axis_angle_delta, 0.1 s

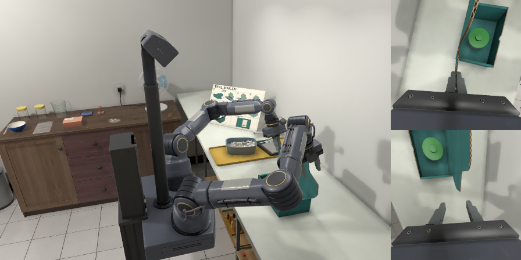R 549 -179 272, 35 0 -94, 94 -1 35, 50. L 594 165 186, 16 -31 -94, -98 -13 -12, 1. Base. Camera -96 -1046 935, 19 88 -43, 97 -23 -4

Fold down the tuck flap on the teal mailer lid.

right position: 0.4 6.0 -0.2; rotation: -0.32 -0.90 -0.31 1.6
left position: -1.1 0.2 -0.3; rotation: 0.00 -1.00 0.00 5.4; gripper: 0.0
base: 0.0 0.0 0.0
